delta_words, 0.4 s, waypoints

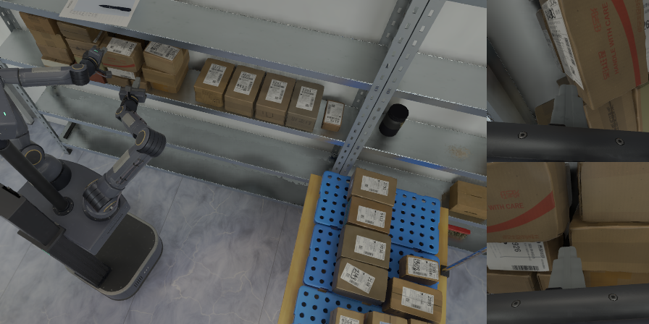R -460 1410 1213, 8 12 99, 100 2 -8, 0. L -587 1276 1266, 18 32 93, -46 86 -21, 0. Base. Camera 2583, 2 87 49, 100 -2 0

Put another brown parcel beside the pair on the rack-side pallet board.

R right 12 up 30 away 1 tipnear 4 ccw 1 tipleft 1 open 1 L left 30 down 12 near 12 tipaway 1 cw 3 tipleft 31 open 1 B500500500
